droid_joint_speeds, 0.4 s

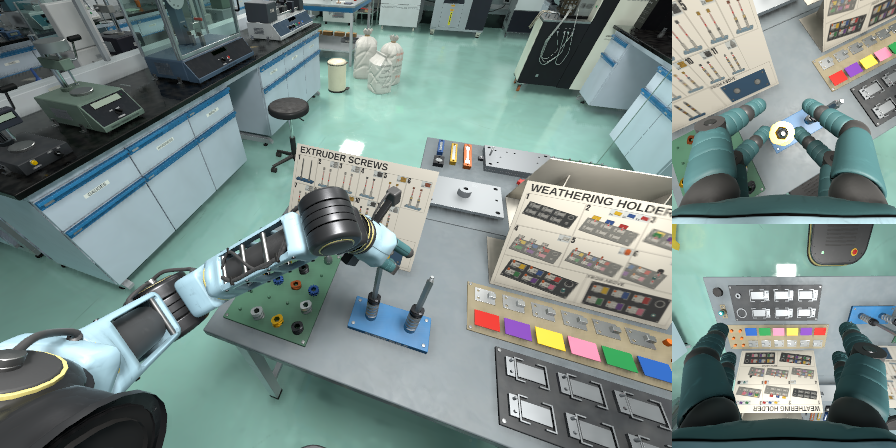R joints 17 112 2 108 -63 101 107, 359 -427 432, 0 0 -100, 0 100 0, 112, tips 19 -66 131, 19 66 131, -19 66 131, -19 -66 131. L joints 36 27 -43 128 31 -93 122, 475 39 277, 56 -31 -76, -49 -87 0, 37, tips 19 26 131, 19 -26 131, -19 -23 134, -19 18 133. Torso joints 774. Base. Head 19 46. Camera 129 24 687, 66 23 -72, 32 -95 0

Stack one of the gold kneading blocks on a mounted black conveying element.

[0.00, 0.00, 0.00, 0.00, 0.00, 0.00, 0.00, 0.00, 0.000, 0.000, 0.000, 0.000, 0.000, 0.000, 0.000, 0.000, 0.000, 0.000, 0.000, 0.000, -0.09, 0.00, -0.07, -0.02, -0.16, 0.07, 0.07, 0.67, 0.000, 0.000, 0.000, 0.000, 0.000, 0.000, 0.000, 0.000, 0.000, 0.000, 0.000, 0.000, 0.000, 0.000, 0.000, 0.000, 0.00, 0.00]
